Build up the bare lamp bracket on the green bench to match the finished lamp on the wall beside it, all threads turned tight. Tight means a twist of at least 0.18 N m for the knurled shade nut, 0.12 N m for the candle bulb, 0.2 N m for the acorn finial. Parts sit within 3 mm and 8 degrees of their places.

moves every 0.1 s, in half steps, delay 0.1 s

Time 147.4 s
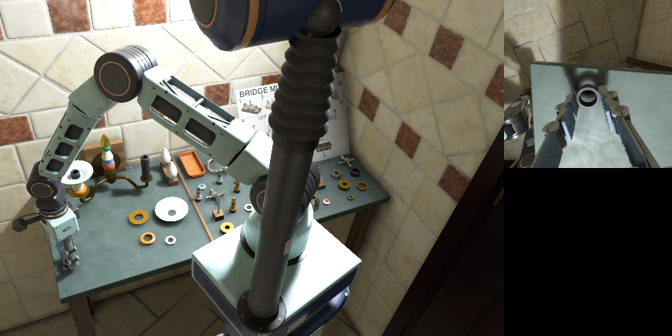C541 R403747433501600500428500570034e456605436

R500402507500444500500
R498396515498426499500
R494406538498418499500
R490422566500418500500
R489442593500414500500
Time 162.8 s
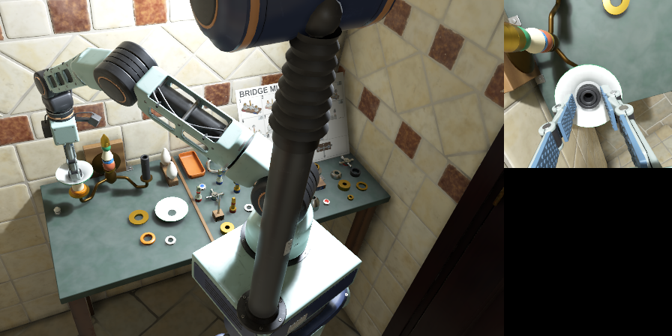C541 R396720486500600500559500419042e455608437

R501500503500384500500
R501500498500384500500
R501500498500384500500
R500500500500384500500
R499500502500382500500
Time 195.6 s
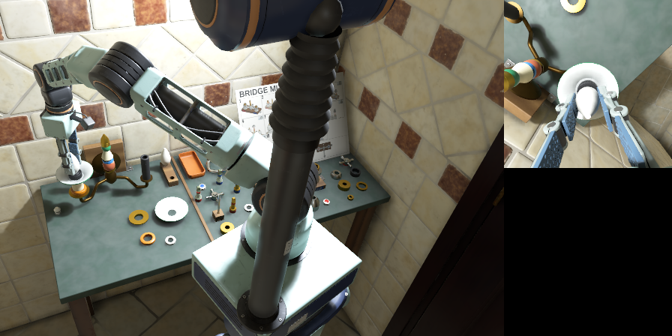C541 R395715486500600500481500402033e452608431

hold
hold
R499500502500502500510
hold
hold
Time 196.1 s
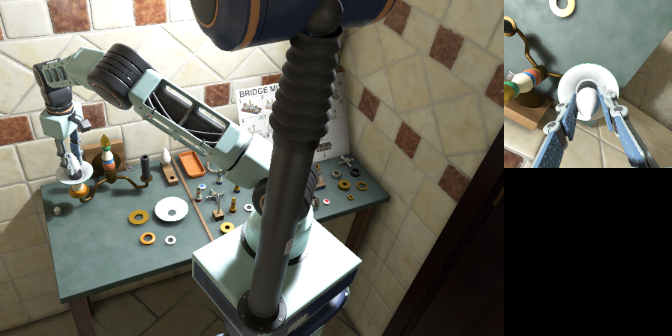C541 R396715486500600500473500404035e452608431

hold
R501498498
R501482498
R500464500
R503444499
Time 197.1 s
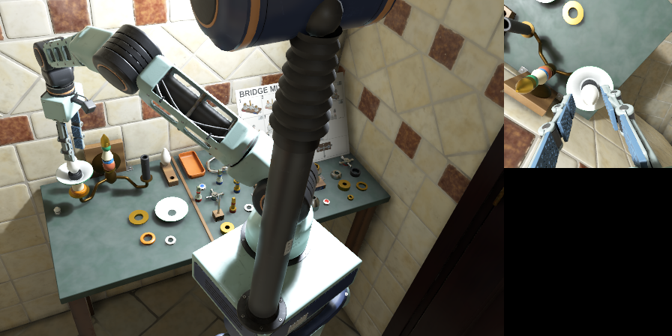C541 R402701485500600499492499400045e459594428

R588564483500410500500
R591576483501404498500
R592582481501404498500
R590584480500406500500
R581586484500416500500
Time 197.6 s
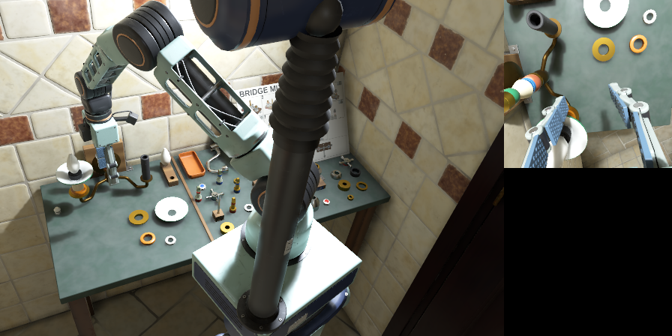C541 R426720480500600500570500428067e468587436

R565584487500432500500
R545578489498456499500
R528568495498480499500
R513552498500494500500
R503534499
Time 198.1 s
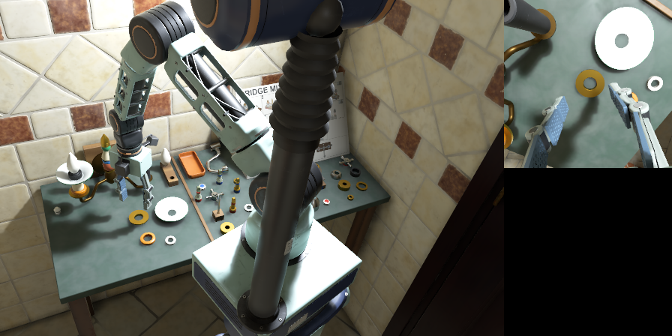C541 R440741478500600499594500465067e468594446

R500516500
hold
hold
hold
R500512500
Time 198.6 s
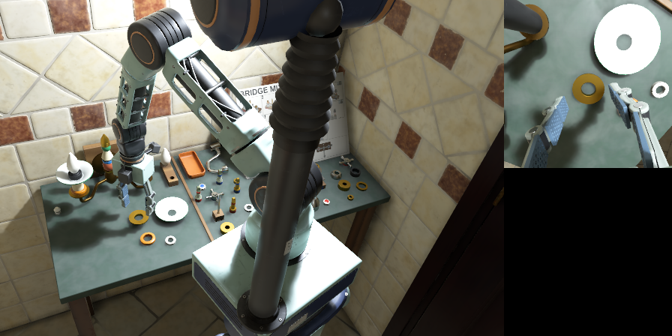C541 R440744478500600499594500465067e468596447

R501526498
R500538500
R500540500
R500534500
R500522500
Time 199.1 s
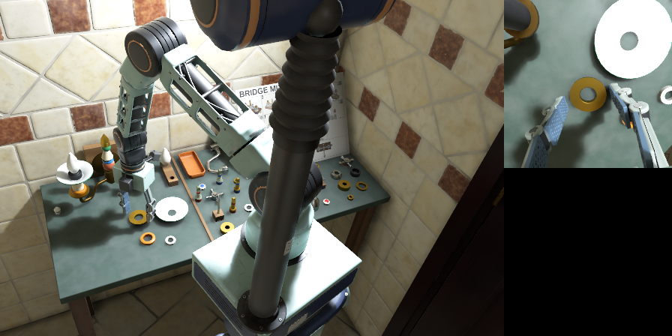C541 R440753477500600499594500465067e465603450

R500510500
R500504500
hold
R500500500500500500485
hold
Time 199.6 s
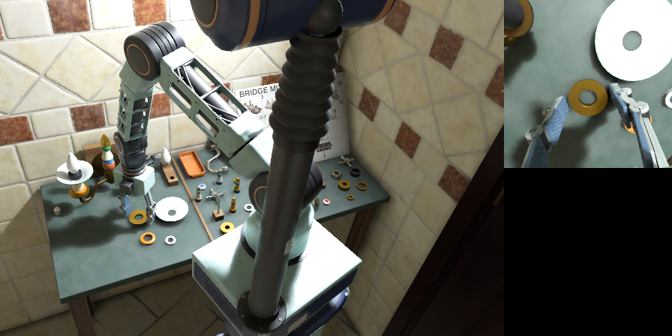C541 R440754477500600499594500465066e465604450

R500502500
hold
hold
hold
R500484500
R500464500
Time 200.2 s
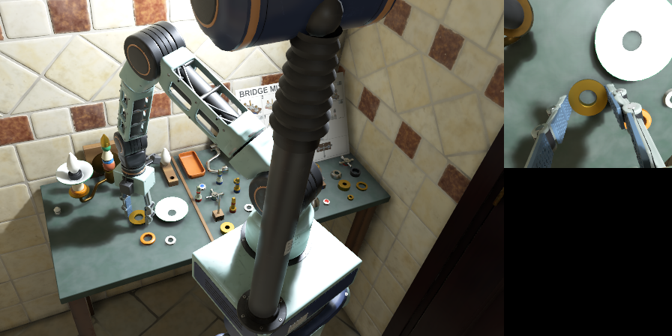C541 R440753477500600499594500465055e465603450

R500434500
R502412501e530434476
R500392507e540424470
R501386519e543430469
R502394545e539448483
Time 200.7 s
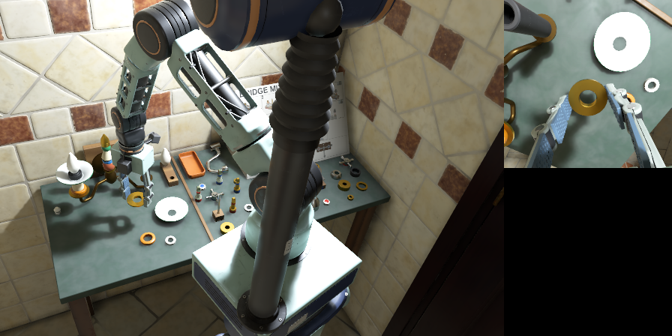C541 R440729479499600500594501465055e474586443

R503414571499498497500e534472505
R503438592
R503462596500500500500
R504482585
R504492569
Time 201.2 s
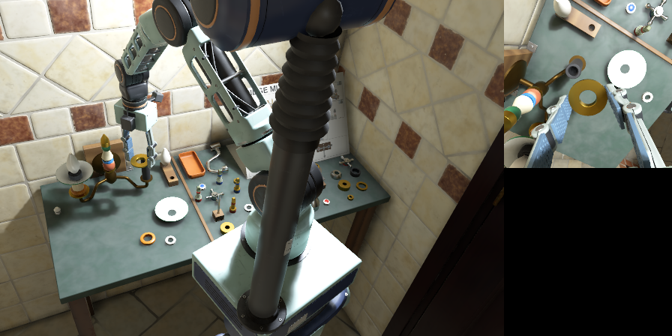C541 R441714501500600499594499466055e480585449

R501508542
R499516522
R500514507
R501504503
hold
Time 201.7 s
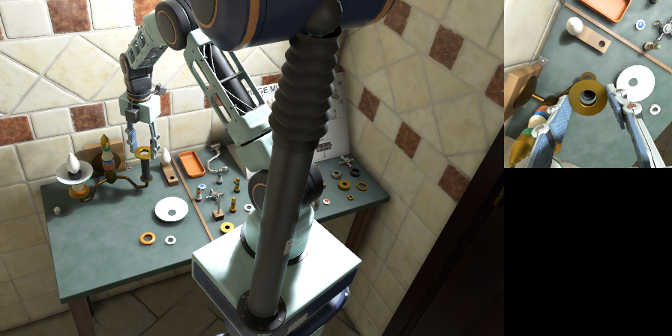C541 R441716508500600499594500466055e479588453

hold
R498508499
R498518499
R498528499
R500536500
R501552498
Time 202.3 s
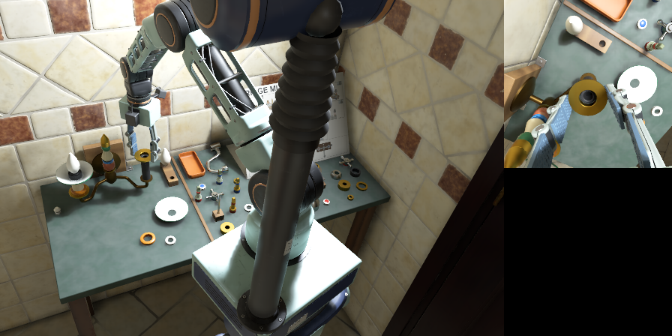C541 R441720507500600499594500466055e478592455

R500566500
R500566500
R500560500
R500544500
R500528500
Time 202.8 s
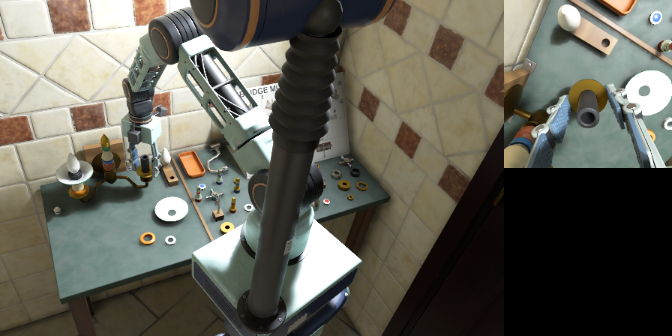C541 R441737507500600499594500466055e474602459

R500514500
hold
hold
R501500498500500500510
hold
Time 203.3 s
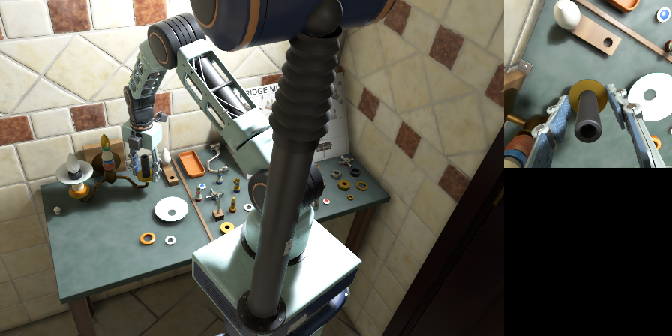C541 R441739507500600500594500466057e474603460

R500500500
hold
R500498500
R500484500
R501468498500496500500
R501454494500482500500
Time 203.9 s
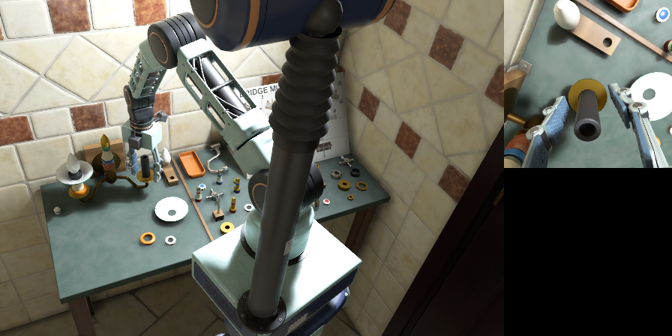C541 R441737507500600500594500466066e474600459

R503452483500464500500
R507466460500448500500
R511488437500436500487
R514510418500424500500
R515524409499422497500
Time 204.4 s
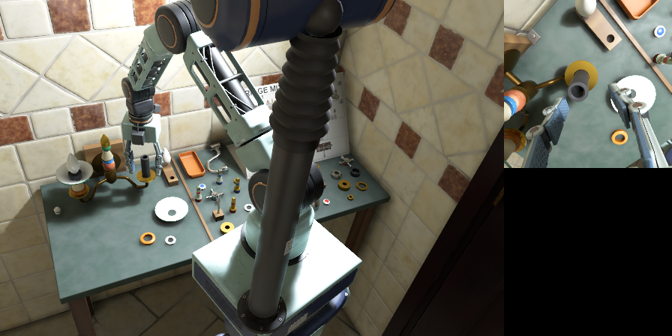C541 R443729497499600500600501510061e480590455

R517534402499448497500
R517538397500480500500
R517538402
R516534412498500499500
R513530425
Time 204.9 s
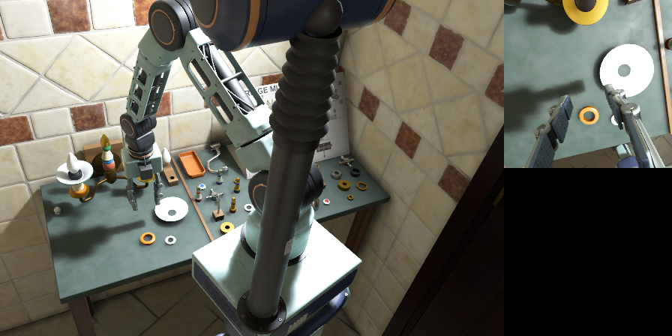C541 R447738471500600500592500540053e475588447

R510522441
R509516459
R506510473
R503506486
hold
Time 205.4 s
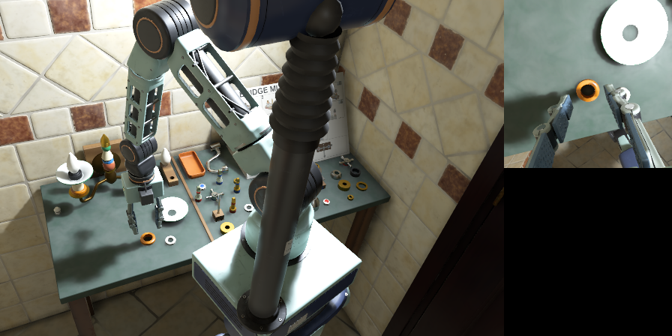C541 R450743458501600500591500540053e471589444

R500500500
hold
R499502502
R500512500
R500526500
R500536500
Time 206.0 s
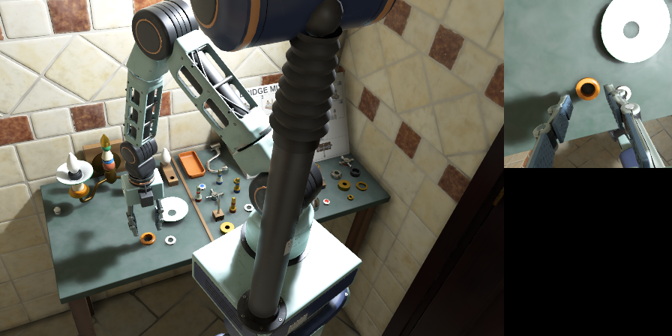C541 R450745458501600499592500540053e470591445

R500542500
R500536500
R500524500
R500512500
hold
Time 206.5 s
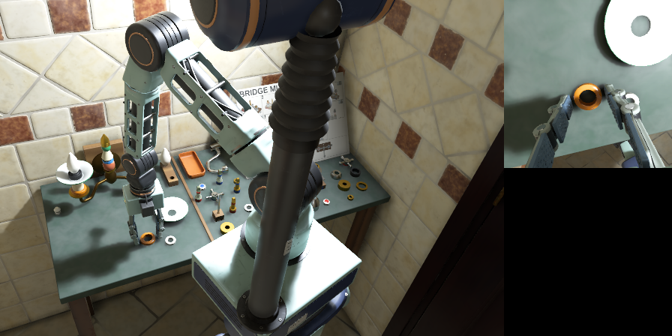C541 R450754458501600499592500540053e466598447

hold
R500500500500500500486
hold
hold
hold
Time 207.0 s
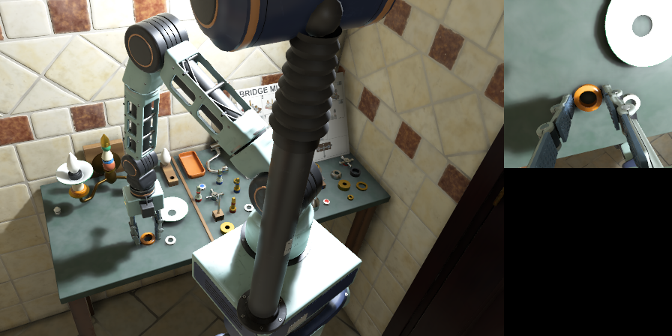C541 R450754458501600499592500540043e466598447

hold
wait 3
R500484500
R501464503
R496442519
R493426540
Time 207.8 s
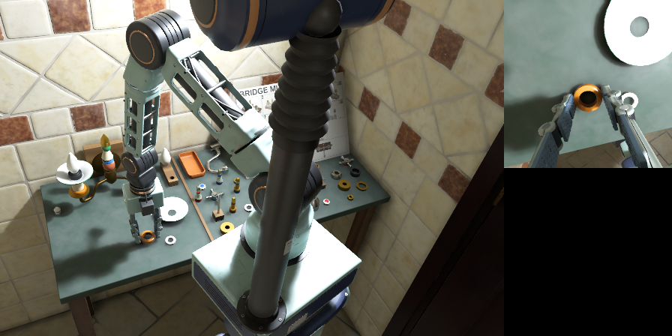C541 R450749459501600500592500540042e470592446

R488418565
R485420583500498500500
R483424594
R483428598
R483430598
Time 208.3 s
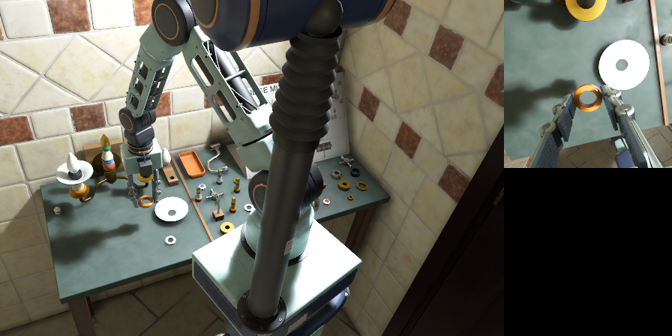C541 R446728479500600499591500541042e482583449

R483432594
R484442588502498501500
R486456577
R489480563
R490498550
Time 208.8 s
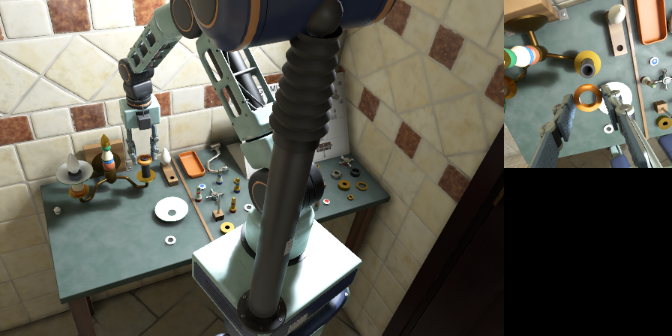C541 R442712502500600499591500542042e486584455

R493516528
R498522512
R501516503
hold
hold
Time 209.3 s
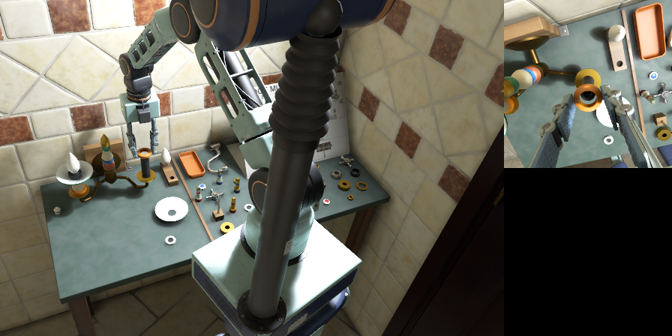C541 R441716508500600500591500542042e485588458

R498508499
R498518499
R500526500
R500530500
R500542500
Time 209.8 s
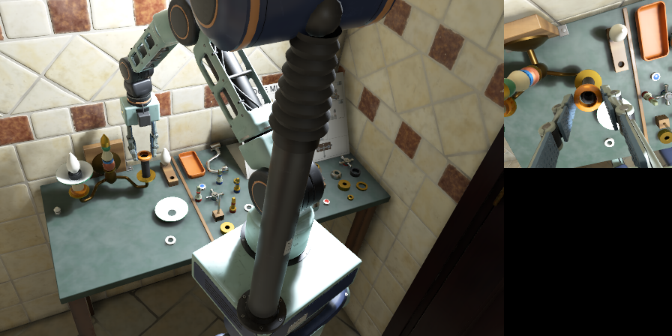C541 R441720507500600500591500542042e484591459

R500556500
R500562500
R500556500
R500540500500500500500
R500526500
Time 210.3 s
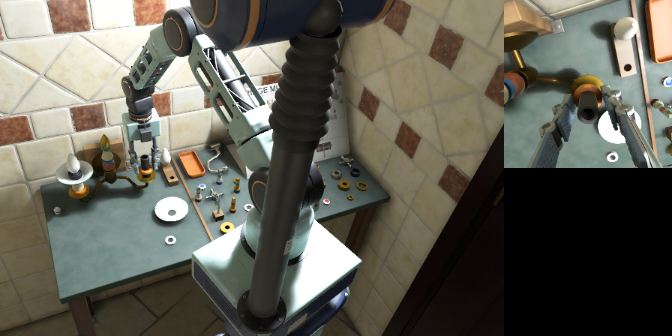C541 R441734507500600499591500542043e480600463

R500512500
hold
hold
R500500500
R500500500500500500510
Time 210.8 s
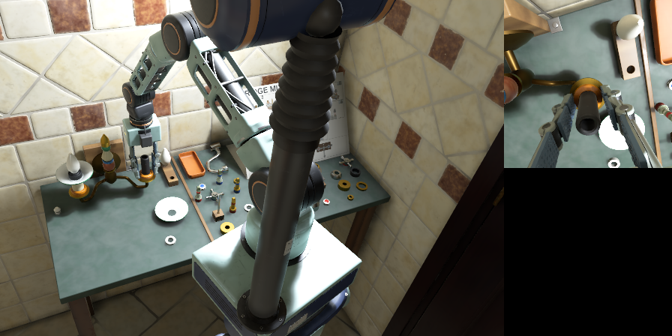C541 R441736507500600499591500542042e480601464

R500500500500500500509
hold
hold
R500498500
R500482500
R500462500
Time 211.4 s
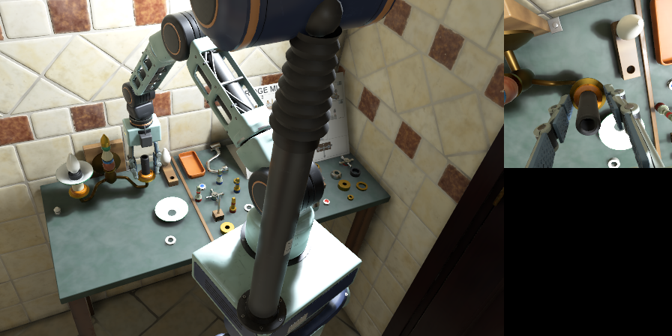C541 R441736507500600499591500542052e480600463

R503434499
R505416499
R523418497
R548434493500502500489
R580462488498506499500
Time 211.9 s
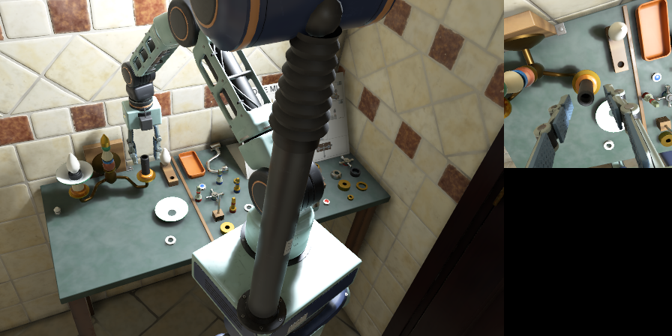C541 R444717507500600500591500542052e488586457

R603486485498508499500
R618508482498508499500
R624520481500510500500
R625526479500510500500
R622526480498510499500
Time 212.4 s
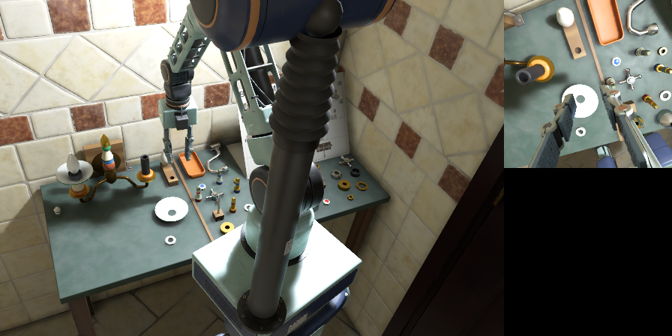C541 R474717503499600500594501535041e502576456

R624526481499510497500
R625526479499510497500
R625524479500510500500
R624524481500510500500
R624526481499510497500
